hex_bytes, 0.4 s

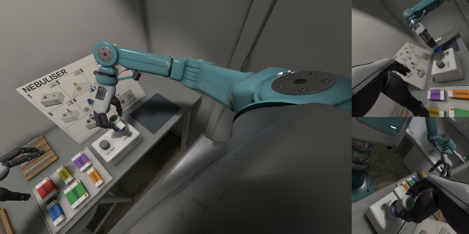R -230 418 282, 1 100 -2, -40 -1 -91, 39, tips 16 20 124, 24 75 125, 7 74 126. L -406 400 84, 1 94 34, -3 34 -94, 96, tips 15 12 123, 21 -106 124, 4 -106 125. Base. Camera 597, 0 82 57, 100 0 0

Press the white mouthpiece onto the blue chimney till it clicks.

8597B35C880080080041E7FF7678017FA898802802885802800800800800800800000800800800800800800800800800800800800
